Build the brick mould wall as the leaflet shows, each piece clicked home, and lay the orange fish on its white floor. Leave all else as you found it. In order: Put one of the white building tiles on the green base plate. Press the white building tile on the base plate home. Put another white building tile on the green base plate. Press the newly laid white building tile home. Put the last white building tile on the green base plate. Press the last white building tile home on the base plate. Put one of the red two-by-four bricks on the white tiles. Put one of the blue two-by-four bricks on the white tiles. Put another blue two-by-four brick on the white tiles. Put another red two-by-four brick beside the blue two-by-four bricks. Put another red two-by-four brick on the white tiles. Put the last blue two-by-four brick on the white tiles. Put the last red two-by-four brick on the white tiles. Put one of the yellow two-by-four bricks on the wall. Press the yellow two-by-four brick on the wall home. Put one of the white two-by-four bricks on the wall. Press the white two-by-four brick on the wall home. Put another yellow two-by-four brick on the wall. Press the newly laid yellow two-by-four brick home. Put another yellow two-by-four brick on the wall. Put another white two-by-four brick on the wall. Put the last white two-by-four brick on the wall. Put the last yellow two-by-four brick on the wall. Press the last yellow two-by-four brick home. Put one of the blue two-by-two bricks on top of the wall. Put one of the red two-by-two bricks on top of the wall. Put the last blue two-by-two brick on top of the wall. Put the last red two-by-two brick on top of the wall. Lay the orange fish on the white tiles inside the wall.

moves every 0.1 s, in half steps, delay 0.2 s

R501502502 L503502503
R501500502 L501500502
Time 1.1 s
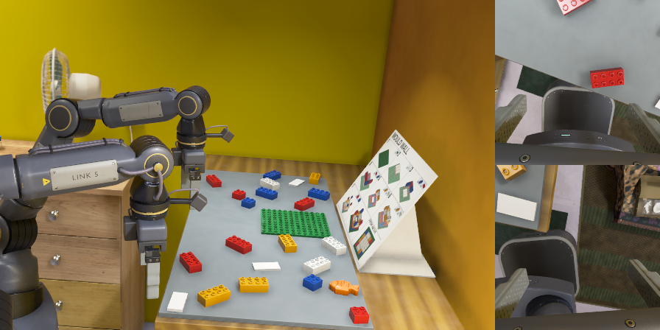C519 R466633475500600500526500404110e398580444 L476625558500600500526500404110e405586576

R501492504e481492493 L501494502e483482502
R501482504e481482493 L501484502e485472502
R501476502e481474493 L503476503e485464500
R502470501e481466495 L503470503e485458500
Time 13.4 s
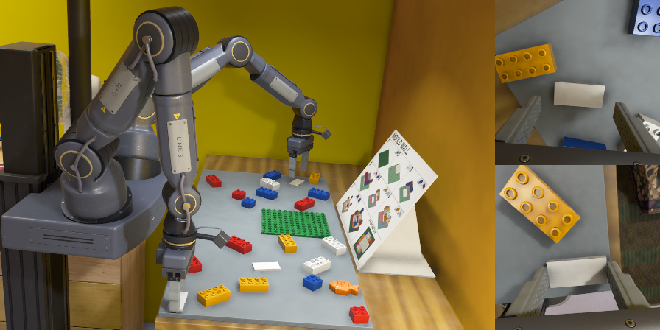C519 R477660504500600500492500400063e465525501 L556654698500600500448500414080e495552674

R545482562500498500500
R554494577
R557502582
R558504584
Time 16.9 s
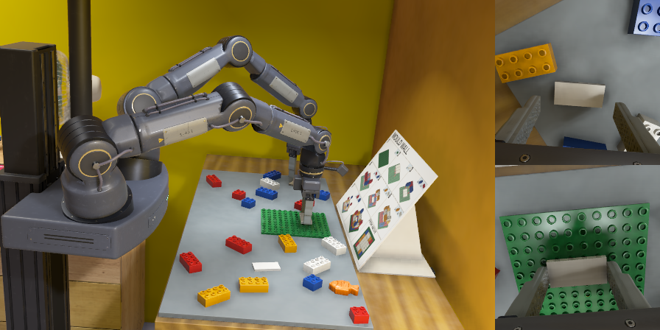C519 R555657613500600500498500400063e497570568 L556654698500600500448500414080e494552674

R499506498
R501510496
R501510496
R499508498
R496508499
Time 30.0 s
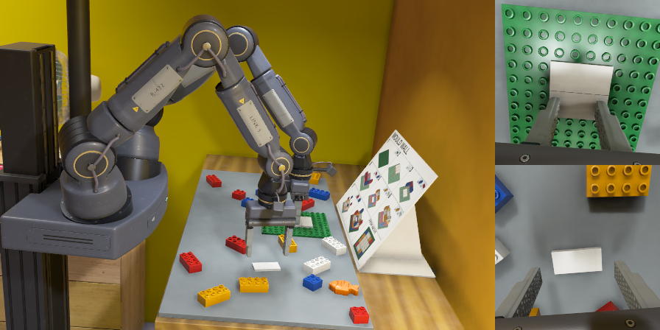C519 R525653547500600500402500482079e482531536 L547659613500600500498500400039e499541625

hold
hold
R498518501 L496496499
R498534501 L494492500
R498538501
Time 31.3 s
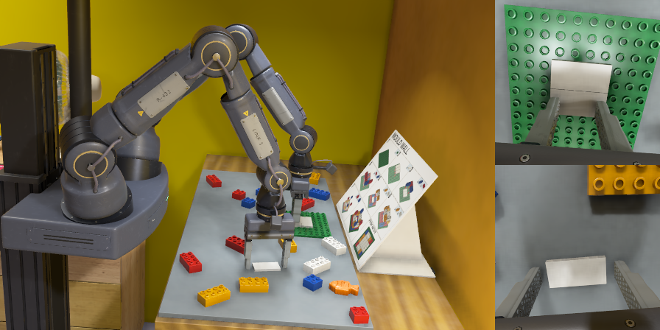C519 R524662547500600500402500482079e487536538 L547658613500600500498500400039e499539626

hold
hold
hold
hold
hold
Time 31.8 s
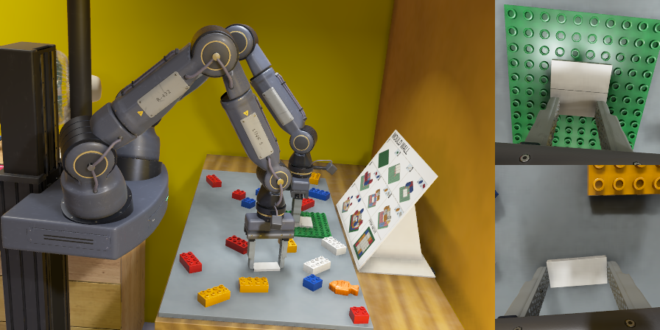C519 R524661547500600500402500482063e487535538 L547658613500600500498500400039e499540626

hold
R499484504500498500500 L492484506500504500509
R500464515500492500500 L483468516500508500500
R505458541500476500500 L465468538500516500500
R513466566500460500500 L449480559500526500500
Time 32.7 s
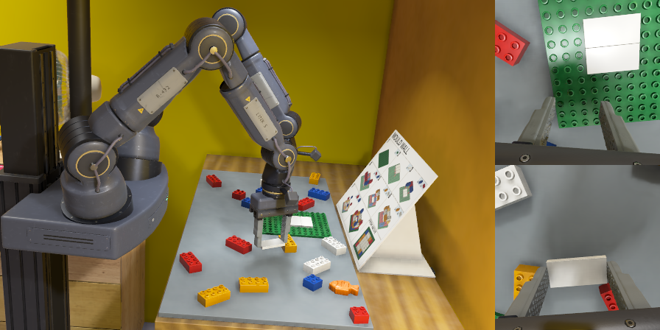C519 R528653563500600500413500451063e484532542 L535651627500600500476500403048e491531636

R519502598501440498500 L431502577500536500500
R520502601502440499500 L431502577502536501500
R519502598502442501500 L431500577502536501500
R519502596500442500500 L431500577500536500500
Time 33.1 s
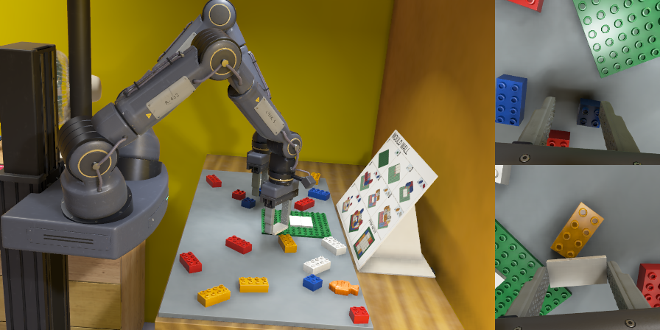C519 R533653586500600499445500417063e487539551 L520651645500600500450500413048e483526650

R518504594500442500500 L431502579500536500500
R517510583500450500500 L431502577502534501500
R512520555501466498500 L432500575502534501500
R504528530502480499500 L430500576500536500500
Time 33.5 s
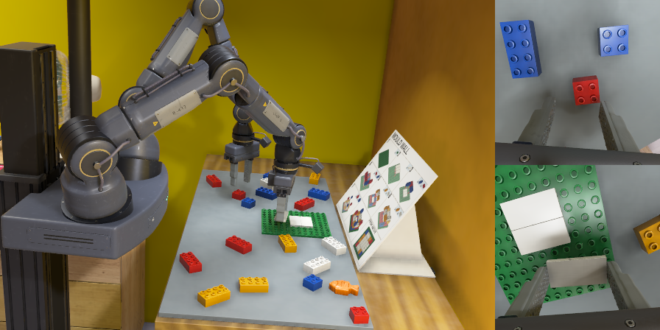C519 R537653607500600499485499401063e491549561 L505651662500600500429500430048e473523663

R501520511 L432502575500536500500
L438504566502532501500
R499500498 L453508549502524501500
L471512531500516500500
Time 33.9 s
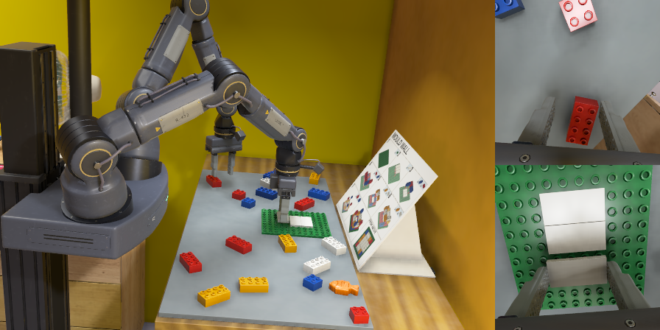C519 R538657613500600500499500400063e493557566 L490651679500600500413500451048e461522672

L486510515
hold
L498502499
hold
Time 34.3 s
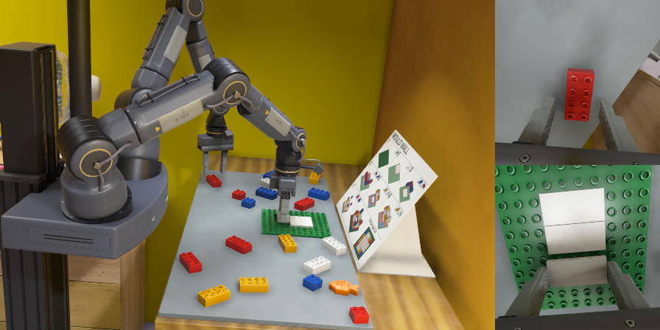C519 R538657613500600500498500400063e493557566 L485653685500600500408500460048e457523676

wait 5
R501504498
R503508497 L499500498
R503508497
R501508496
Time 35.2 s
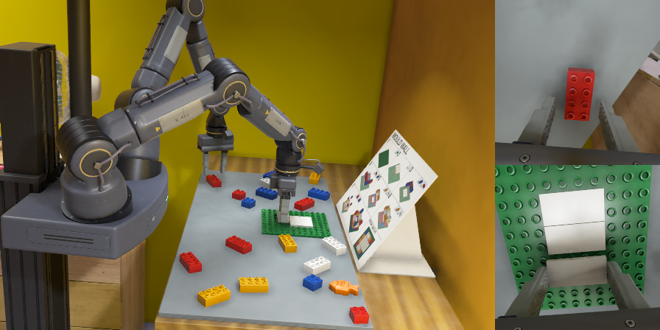C519 R539657613500600500498500400063e493557566 L485653685500600500408500460048e457523676

R499510498
R498512499
R498514499
R498518499
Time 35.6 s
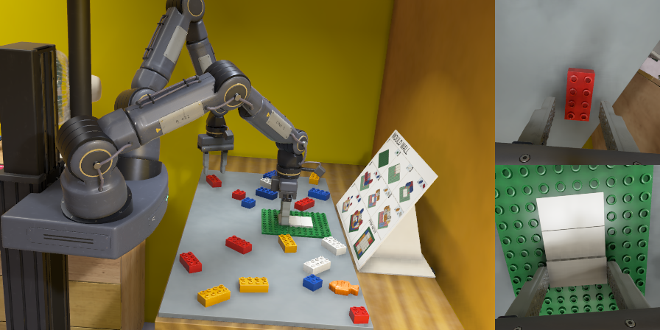C519 R539659613500600500498500400063e493558566 L485653685500600500408500460048e457523676

R498520499
hold
hold
R498508499
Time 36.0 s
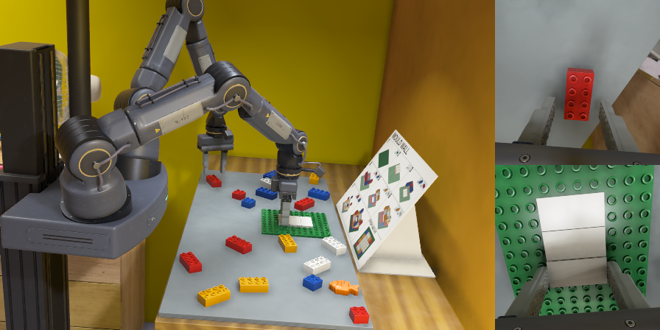C519 R539659613500600500498500400063e494559566 L485653685500600500408500460048e457523676

R497500497500500500510
R497498497500500500508
hold
R498498499
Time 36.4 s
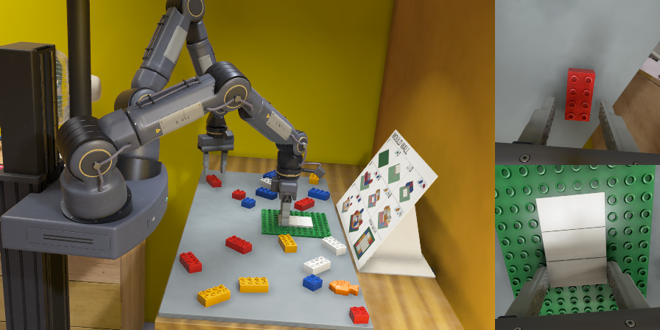C519 R539660613500600500498500400063e494559566 L485653685500600500408500460048e457523676

R498500499
hold
R498500499
R499492498e502496494
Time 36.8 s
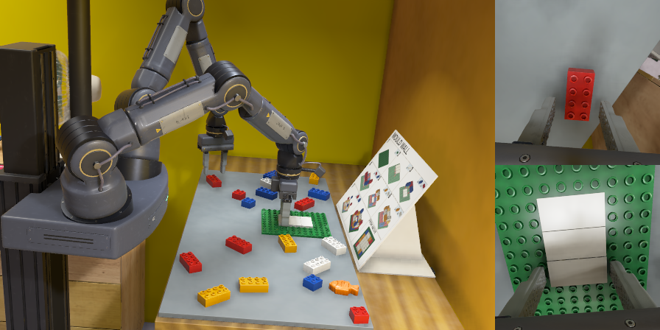C519 R539659613500600500498500400071e493558566 L485653685500600500408500460048e457523676

R499486498500500500468e500492492
R499490498e499494496
hold
hold
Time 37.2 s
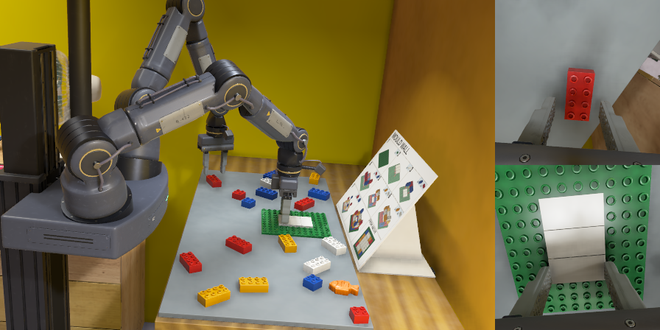C519 R539657613500600500498500400050e494557565 L485653685500600500408500460048e457523676

hold
R498506499
R499510498
R499510498
R499510498
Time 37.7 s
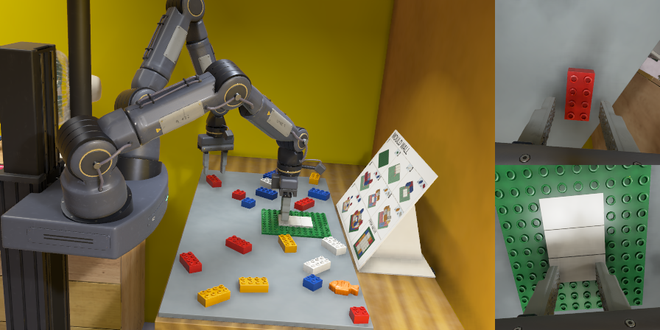C519 R539657613500600500498500400039e494558565 L485653685500600500408500460048e457523676

R498510499
R499512498
R499516498
R499520498
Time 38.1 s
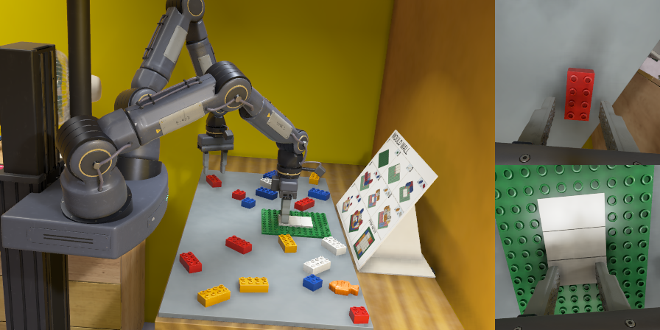C519 R539659613500600500498500400039e494558565 L485653685500600500408500460048e457523676

R499524498
R499526498
hold
hold
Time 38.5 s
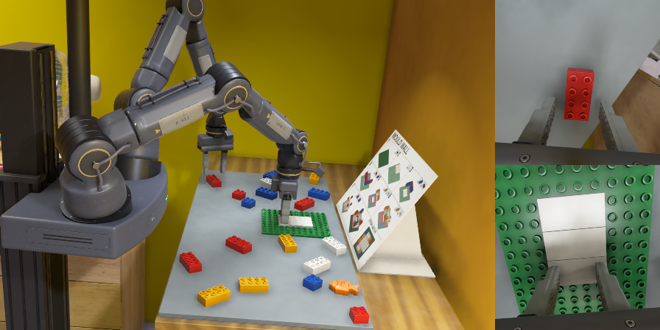C519 R539659613500600500498500400039e494559565 L485653685500600500408500460048e457523676

R499508498 L501514496
R497494497 L502526494
R497492497 L500528494
R498492499 L497524495500500500470
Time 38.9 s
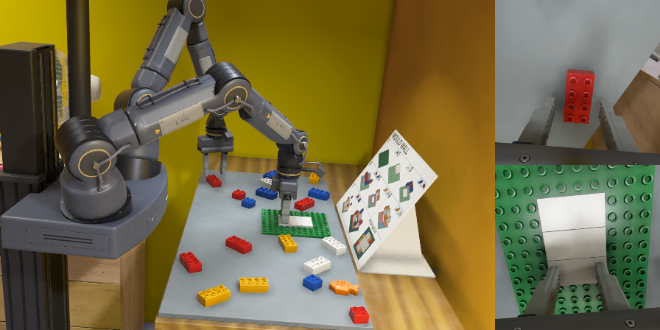C519 R539659613500600500498500400039e494559565 L485655685500600500408500460048e459523677

L497518497
L498510499
hold
hold
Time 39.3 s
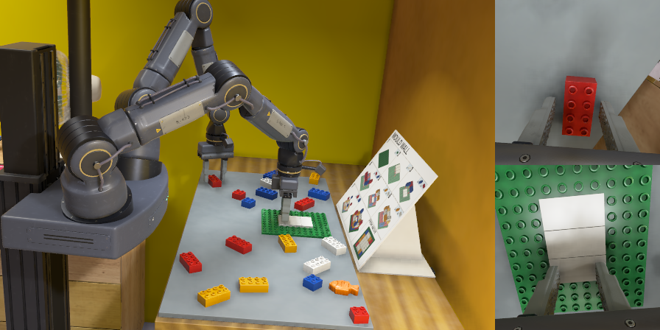C519 R539658613500600500498500400039e494558565 L485660684500600499408500460048e463527679

L499502498
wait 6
L497504497
hold
hold
R497480497 L502484494
R496458493 L508466488502496501500
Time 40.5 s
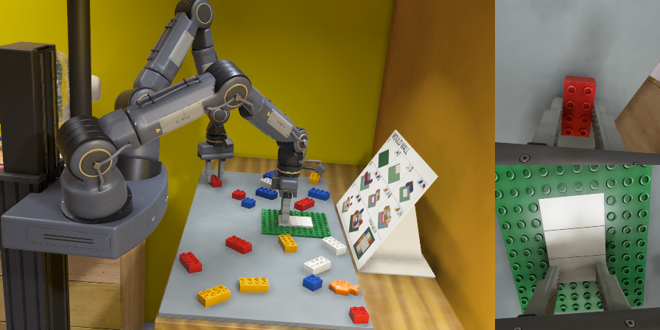C519 R539658613500600500498500400039e494558565 L485660684500600500408500460031e464527679

R489440480501502498500 L523458469502488501500
R480436466500506500500 L541464449500480500500
R472446443500510500500 L555478434500476500500
R463468422500514500500 L562492426500472500500
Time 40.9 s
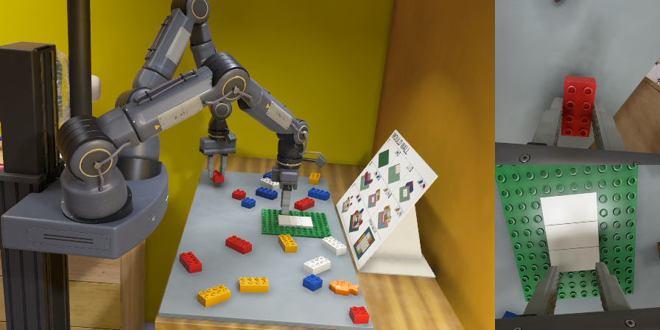C519 R539650611500600500498500400039e492552563 L488654681500600500410500456031e461523675

R458486410500516500500 L565500422501470498500
R455496405500516500500 L565502422499470498500
R454500402500518500500 L565502422498470499500
R452502402499518502500 L565502422500470500500
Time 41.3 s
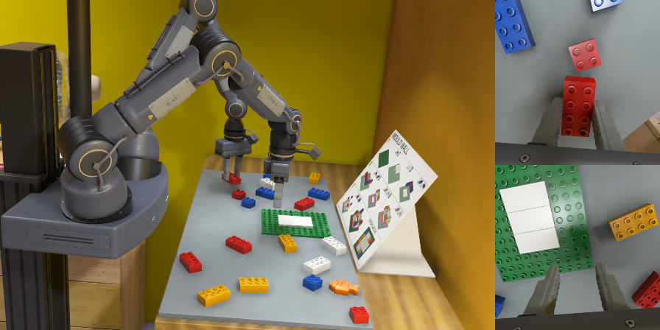C519 R531641596501600500488500401039e486537551 L501651666500600501421500439031e469522666

R452502402499516502500e471464438 L565500422500470500500
R454502402500516500500e469466440 L565500420501470498500
R453502404498518499500e465470445 L565502420501470498500
R457502414498516499500e468474452 L565502420498470499500
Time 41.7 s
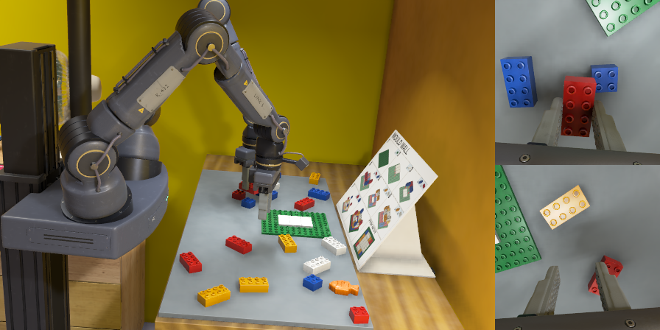C519 R522641575500600500475500403039e479528538 L516651649499600500437500423031e479524656

R466508433500512500500e478484465 L565500420498470499500
R479514457499506502500e491494479 L565500422501470498500
R489512478 L566502425501470498500
R495504495500502500500 L566502425498470499500
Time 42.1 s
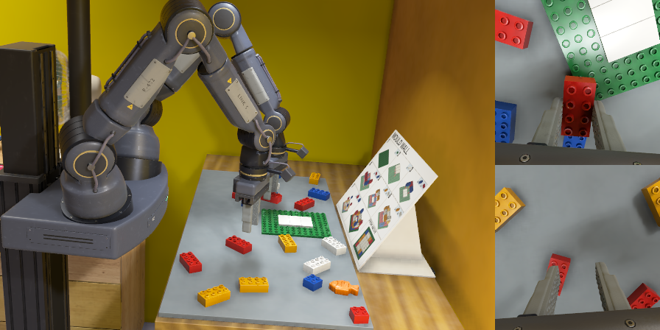C519 R513642556501600500464501407039e473522528 L531651632500600500456500410031e488528643

L564502426498472499500
R498502501 L564502424500472500500
L562504426501472498500
L558510433501474498500
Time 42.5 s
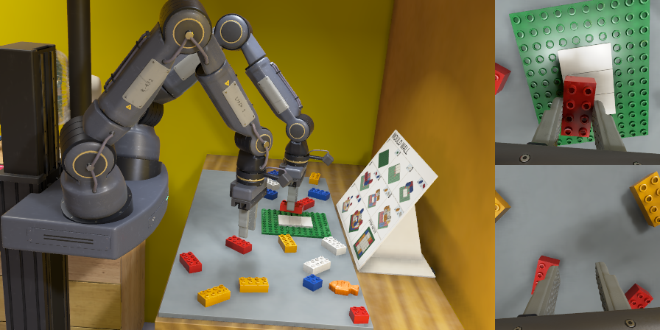C519 R512643554500600500463500407039e473523527 L546651615500600500478500402031e496535630

L539520455500482500500
L519526476498490499500
L506520491
hold
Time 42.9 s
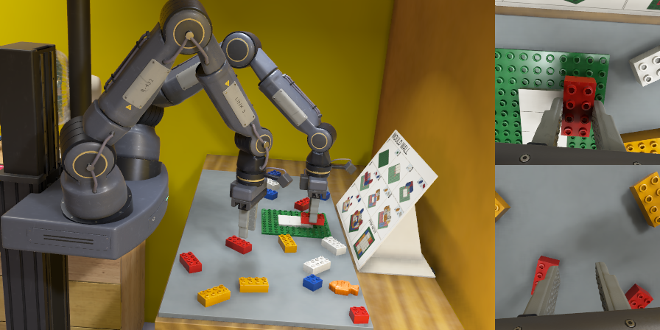C519 R512643554500600500463500407039e473523527 L558653601499600501496501400031e501545619

hold
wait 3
R499502502 L497500503
hold
hold
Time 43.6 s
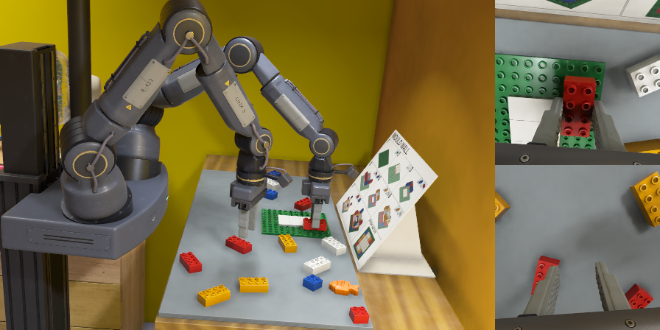C519 R512643554500600500463500407039e473523527 L559656600500600500498500400031e502547619

hold
L498504501
L498508501
L498510501
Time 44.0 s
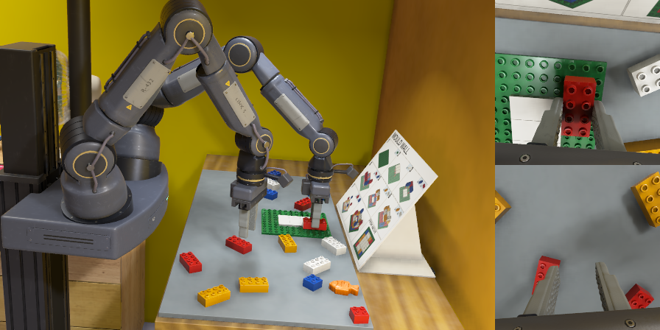C519 R512643554500600500463500407039e473523527 L559655600500600500498500400031e502546619

L498508501
L498508501
L498512501
L498512501
